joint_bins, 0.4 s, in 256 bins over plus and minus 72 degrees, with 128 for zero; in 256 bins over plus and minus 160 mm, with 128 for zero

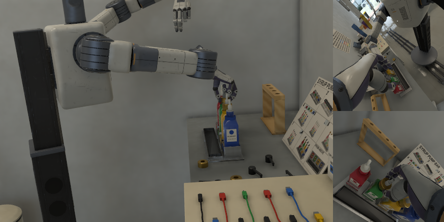R joints 78 4 -88 74 41 -85 88, 636 52 188, 0 1 -100, 96 -27 0, 28, tips 14 26 124, 24 72 125, 6 67 124, -10 41 57, -21 40 52. L joints 117 41 -98 65 143 -107 -83, 530 240 493, 0 0 -100, 50 87 0, 50, tips 15 -14 124, 24 -79 125, 6 -79 125, -10 -40 66, -22 -39 59. Torso joints 730. Base. Camera -142 -1372 587, 32 91 -26, 93 -36 -9

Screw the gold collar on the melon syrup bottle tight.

129 100 131 80 134 100 172 36 128 128 128 128 128 128 128 128 128 128 129 128 128 129 127 128 128 128 128 128 128 128 133 128 128 128 128 128 128 128 128 128 128 128 128 128 128 128 130 128 128 128
